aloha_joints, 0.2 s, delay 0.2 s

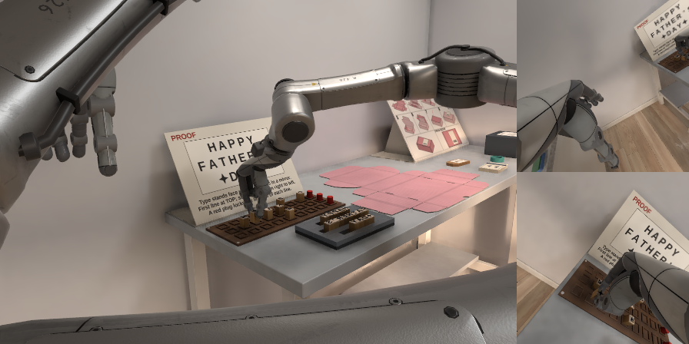R joints 94 39 -86 68 -108 61 -120, 779 -66 57, 0 0 -100, 100 -6 0, 2, tips 16 36 134, 17 63 135, 7 47 76, -11 44 68. L joints 61 71 -17 122 76 -106 54, 585 336 280, 0 0 -100, -100 0 0, 104, tips 9 10 133, 25 -112 135, 6 -113 135, -11 -113 131. Torso joints 556. Base. Camera 142 495 364, 72 -65 -25, -68 -73 -5
[1.059, 1.236, -0.290, 2.134, 1.326, -1.847, 0.936, 1.00, 0.009, 0.010, 0.133, 0.025, -0.112, 0.135, 0.006, -0.113, 0.135, -0.011, -0.113, 0.131, 1.642, 0.677, -1.506, 1.183, -1.890, 1.070, -2.102, 0.02, 0.016, 0.036, 0.134, 0.017, 0.063, 0.135, 0.007, 0.047, 0.076, -0.011, 0.044, 0.068, 0.556, 0.000, 0.000, 0.000]

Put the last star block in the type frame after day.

[1.060, 1.236, -0.290, 2.133, 1.326, -1.847, 0.936, 1.00, 0.009, 0.010, 0.133, 0.025, -0.112, 0.135, 0.006, -0.113, 0.135, -0.011, -0.113, 0.131, 1.674, 0.852, -1.514, 1.470, -1.908, 1.128, -1.979, 0.00, 0.018, 0.057, 0.127, 0.020, 0.044, 0.128, 0.007, 0.047, 0.071, -0.011, 0.045, 0.063, 0.556, 0.000, 0.000, 0.000]
